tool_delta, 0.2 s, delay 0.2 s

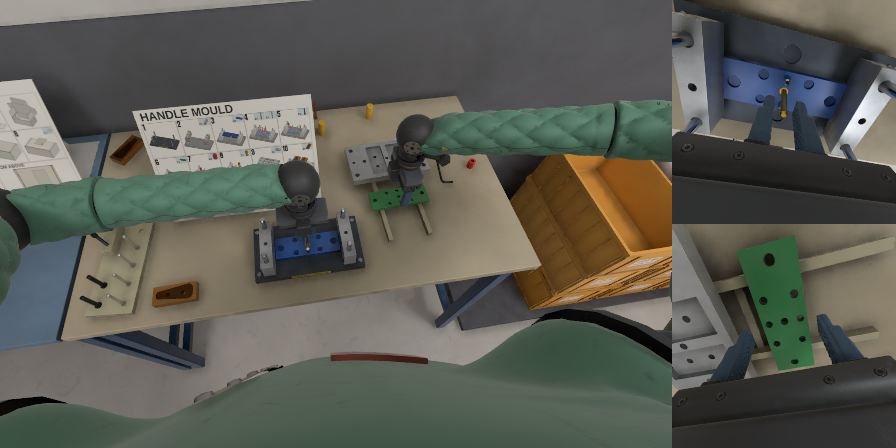R 177 745 536, 0 100 1, 19 1 -98, 74. L -75 719 383, 0 100 0, 99 0 15, 22. Base. Head -9 60. Camera 1654, 0 87 50, 100 0 0

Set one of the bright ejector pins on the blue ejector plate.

R500500500 L498488451 B500500500 E500500
